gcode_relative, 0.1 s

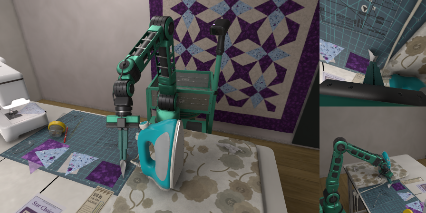R 818 -146 42, 43 8 -90, -18 98 0, 2. Camera 1387 133 575, -87 -19 -45, -21 98 -1

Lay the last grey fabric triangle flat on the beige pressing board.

G91 G1 X-5.9 Y-2.3 Z14.6 A0.0 B0.0 C0.0 S5.2
